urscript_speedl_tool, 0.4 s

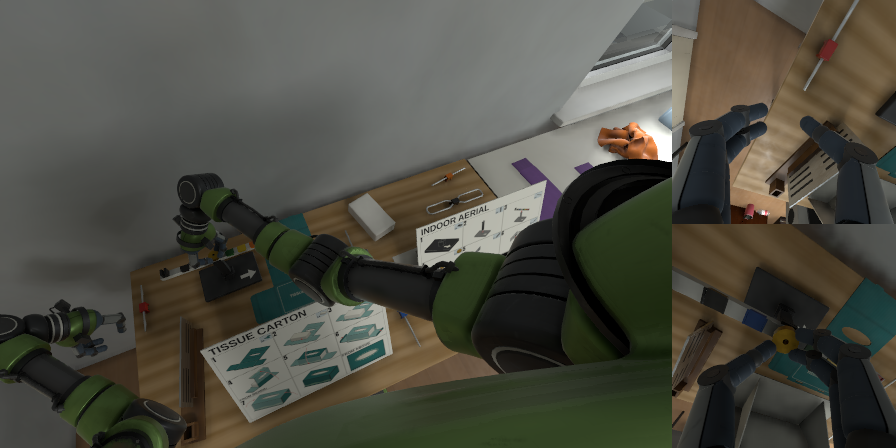R -337 776 349, 0 100 0, 55 0 83, 16, tips 0 -17 143, 12 20 146, -12 12 144. L -571 817 143, 0 100 0, 72 0 69, 36, tips 0 27 145, 12 -26 146, -12 -26 146. Base. Camera 1708, 0 86 50, 100 0 0

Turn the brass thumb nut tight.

speedl(in_tool([0.000, 0.000, 0.000, 0.00, 0.00, 0.00]), a=5) # right
rq_move(217) # right
set_thumb([0.000, -0.073, 0.037]) # right
set_index([0.000, 0.075, 0.030]) # right
set_middle([0.000, 0.044, 0.017]) # right
speedl(in_tool([0.000, 0.000, 0.000, 0.00, 0.00, 0.00]), a=5) # left
rq_move(183) # left
set_thumb([0.000, 0.000, 0.000]) # left
set_index([0.000, 0.000, 0.000]) # left
set_middle([0.000, 0.000, 0.000]) # left
set_base([0.000, 0.000, 0.000])
